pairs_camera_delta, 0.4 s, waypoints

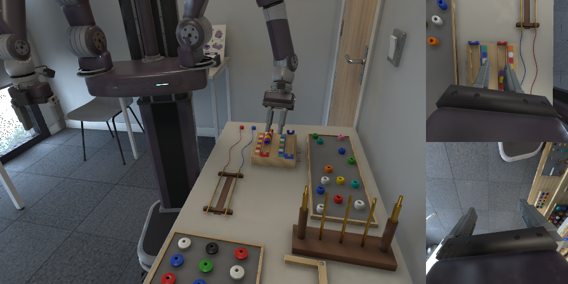R -508 -53 819, 8 87 49, 100 -5 -6, 94. L 202 -41 900, -17 99 1, -90 -16 41, 30. Base. Camera 519, -8 -87 -49

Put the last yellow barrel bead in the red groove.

R: position x=+0 y=+1 z=-1 rotation rx=+0.0 ry=+0.0 rz=-0.1 | L: position x=+48 y=+17 z=-71 rotation rx=+17.8 ry=+18.1 rz=-3.0 | base forward=+0 left=+0 turn_left=+0.0
